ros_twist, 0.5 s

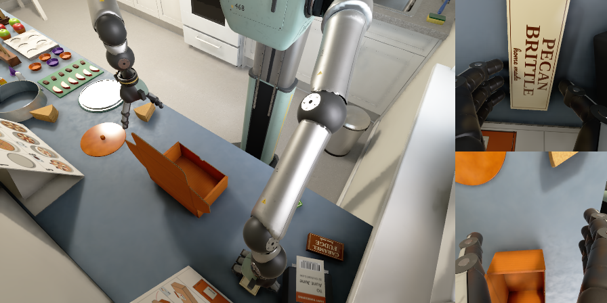R 478 -236 1012, -1 -1 -100, -100 4 1, 126, tips 0 -76 145, 23 73 147, 0 74 146, -23 74 146. L 659 396 877, 0 -1 -100, -2 100 -1, 73, tips 0 47 145, 23 -44 146, 0 -44 146, -23 -44 146. Base. Camera 818 382 1672, -48 -32 -81, -59 81 3

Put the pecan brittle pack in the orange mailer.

right_twist: {linear: {x: 0.001, y: 0.000, z: 0.000}, angular: {x: 0.00, y: 0.00, z: 0.00}}
right_gripper: {position: 0.126}
right_thumb: {thumb_x: 0.000, thumb_y: 0.000, thumb_z: 0.000}
right_index: {index_x: 0.000, index_y: 0.000, index_z: 0.000}
right_middle: {middle_x: 0.000, middle_y: 0.000, middle_z: 0.000}
right_ring: {ring_x: 0.000, ring_y: 0.000, ring_z: 0.000}
left_twist: {linear: {x: 0.000, y: -0.001, z: 0.000}, angular: {x: 0.00, y: 0.00, z: 0.00}}
left_gripper: {position: 0.053}
left_thumb: {thumb_x: 0.000, thumb_y: -0.003, thumb_z: 0.000}
left_index: {index_x: 0.000, index_y: 0.006, index_z: 0.002}
left_middle: {middle_x: 0.000, middle_y: 0.006, middle_z: 0.001}
left_ring: {ring_x: 0.000, ring_y: 0.007, ring_z: 0.001}
cmd_vel: {linear: {x: 0.000, y: 0.000}, angular: {z: 0.000}}
